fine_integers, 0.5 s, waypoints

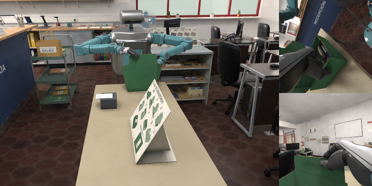R 531 -10 292, 24 83 -51, 89 2 45, 0, tips 18 41 124, 21 54 125, 5 50 125. L 417 154 60, 34 1 -94, -3 100 0, 3, tips 15 -36 124, 22 -54 126, 4 -55 125. Base. Camera 2245 -262 715, -91 14 -39, 16 99 0
53120,-967,29229,-14872,-19599,-13041,0,1808,4136,12360,2128,5432,12545,541,5004,12457,41721,15408,6039,-454,27918,72,341,1519,-3589,12397,2151,-5388,12576,419,-5472,12468,0,0,0

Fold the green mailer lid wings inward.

52349,-1001,28102,-13005,-21771,-16986,0,1873,7281,10652,1923,2956,11188,501,4184,11981,41735,15396,6044,-451,27916,90,0,1974,-7019,10703,1896,-3025,11340,501,-4433,11925,-1,-2,0
